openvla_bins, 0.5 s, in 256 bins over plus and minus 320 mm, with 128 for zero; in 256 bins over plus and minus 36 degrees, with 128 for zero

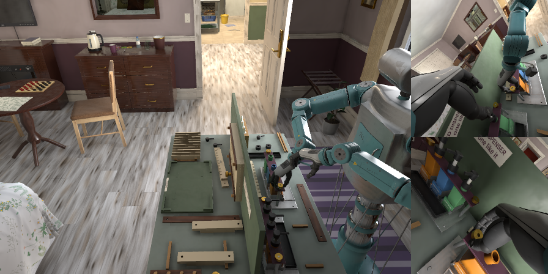R 356 232 1335, 2 84 54, -96 16 -21, 23, tips 16 25 125, 21 63 125, 4 64 125. L 381 130 1107, -12 74 66, 63 57 -52, 49, tips 15 -15 124, 21 -79 125, 4 -79 125. Base. Camera 1050, -2 -84 -54

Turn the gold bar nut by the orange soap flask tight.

128 128 128 128 128 128 153 128 121 128 128 137 128 128 136 128 128 128 128 128 128 128 130 128 128 128 128 128 128 128 128 128 128 128 128
